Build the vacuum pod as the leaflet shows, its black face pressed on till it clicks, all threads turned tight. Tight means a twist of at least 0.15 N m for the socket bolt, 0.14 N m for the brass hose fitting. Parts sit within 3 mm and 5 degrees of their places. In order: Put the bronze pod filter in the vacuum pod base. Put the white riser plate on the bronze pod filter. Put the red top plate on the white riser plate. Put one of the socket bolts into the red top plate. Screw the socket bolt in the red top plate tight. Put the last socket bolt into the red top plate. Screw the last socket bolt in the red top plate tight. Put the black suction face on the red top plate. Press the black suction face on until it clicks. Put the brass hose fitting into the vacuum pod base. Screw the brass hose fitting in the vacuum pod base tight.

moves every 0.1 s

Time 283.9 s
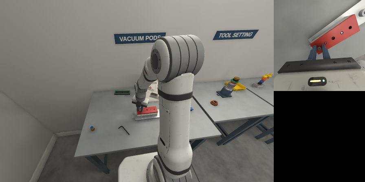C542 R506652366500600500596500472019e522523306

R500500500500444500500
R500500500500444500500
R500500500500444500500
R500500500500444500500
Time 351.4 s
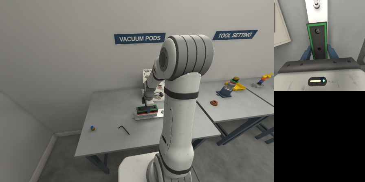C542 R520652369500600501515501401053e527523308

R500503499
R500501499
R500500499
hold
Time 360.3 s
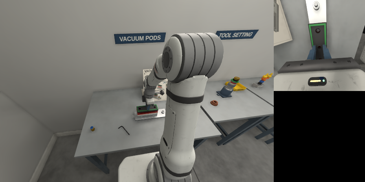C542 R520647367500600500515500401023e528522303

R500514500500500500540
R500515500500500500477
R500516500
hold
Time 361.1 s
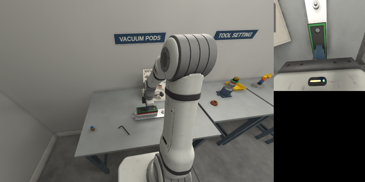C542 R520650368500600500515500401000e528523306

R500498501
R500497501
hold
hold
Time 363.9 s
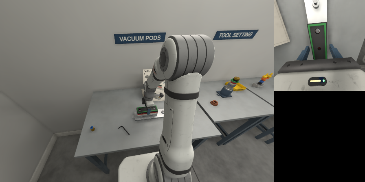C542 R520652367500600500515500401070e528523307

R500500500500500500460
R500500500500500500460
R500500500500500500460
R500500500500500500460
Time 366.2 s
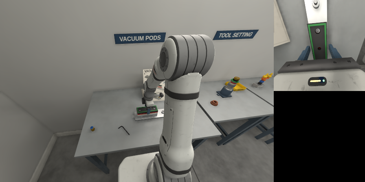C542 R520651367500600500515500401065e528523306

R488476496500497500500
R476474492500492500500
R460481488500483500500
R448492484500474500500
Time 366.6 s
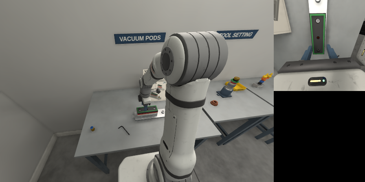C542 R511642365500600500527500404046e526520298

R442501482500468500500
R441505481499467501500
R442507481499467501500
R442508482500467501500
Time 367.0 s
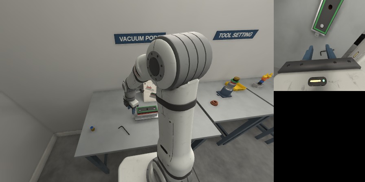C542 R487643357500600500566500425043e518521297

R441508482500466501500
R441508481499466501500
R441508482499466501500
R442509482500467500500
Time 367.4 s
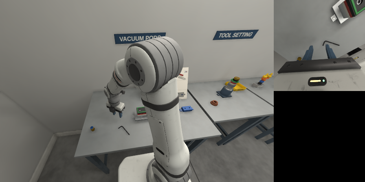C542 R462646349500600500594500465043e507524298

R442508481500467500500
R441508481500467501500
R441510482499466501500
R443512483500468501500
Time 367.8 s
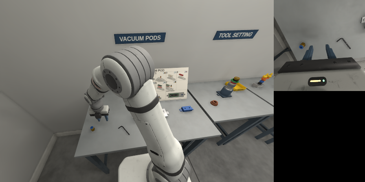C542 R438650341501600500599499511043e493529299

R448515485500474501500
R458517487500482501500
R473518491499490501500
R486516496500496500500
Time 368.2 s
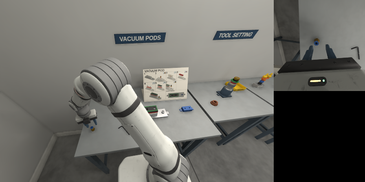C542 R421656336500600500592500539043e481536300

R495510499500499500500
hold
hold
hold
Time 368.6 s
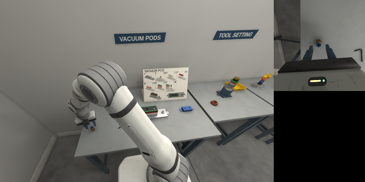C542 R419659335500600500592500540043e479537300

R499501500500489500500
R498503500500477500500
R498504501500471501500
R499503501500470501500
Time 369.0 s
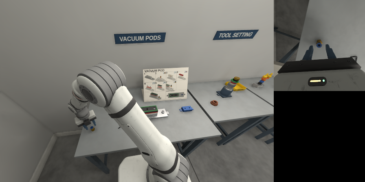C542 R419660335500600500578500562043e478538301

R500503500500470500500
R500504500500471500500
R500507500500476500500
R500510500500483500500
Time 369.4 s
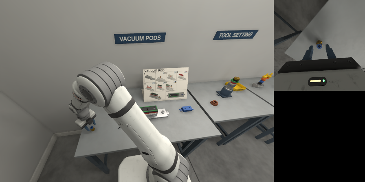C542 R419662336500600500551500586043e477539301

R500515500500491500500
R500519500
R500518500
R500512500500500500460
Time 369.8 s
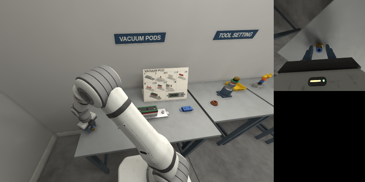C542 R419669335500600500541500591043e474542303

R500506500500500500460
R500502500500500500460
R500500500500500500465
hold
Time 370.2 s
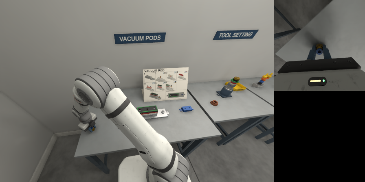C542 R419671335500600500541500591023e473543304

hold
hold
hold
R500491500
R501481500
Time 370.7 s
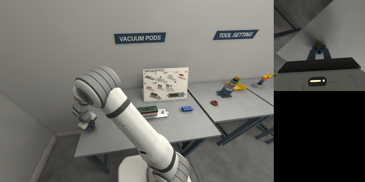C542 R419668335500600500541500591022e474543303

R504467501500499500500
R509458503500497500500
R519453507500495500500
R531455511500492500500
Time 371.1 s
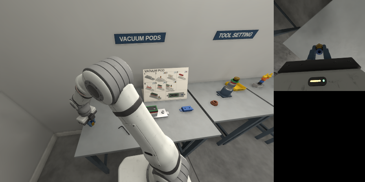C542 R422654337500600500537500593022e483534300

R543465516500490500500
R551476519500489499500
R556488521500489499500
R557495522500489500500
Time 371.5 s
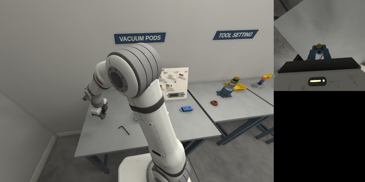C542 R442643345500600500523500597022e498526297

R558499522500489500500
R558500522500489499500
R558500521501490499500
R558500521501490499500
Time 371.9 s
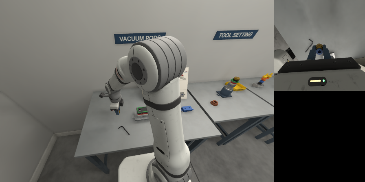C542 R469642355499600500506500600022e510523298

R558500521500489500500
R558501521500489500500
R559501520500489499500
R559500518501489499500
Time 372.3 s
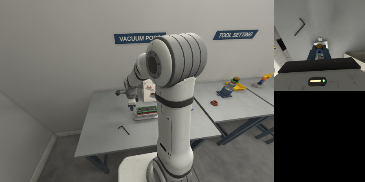C542 R494642363499600499490500599022e519521299

R559500517501489499500
R560500516500489499500
R560500515500489499500
R560501513500489500500
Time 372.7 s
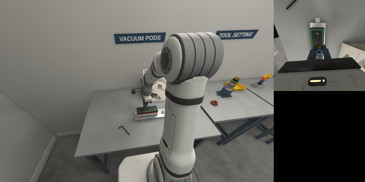C542 R518642370499600500474500597022e527521301

R561501509501489500500
R562502506501489499500
R561506504500490499500
R557514503500491499500
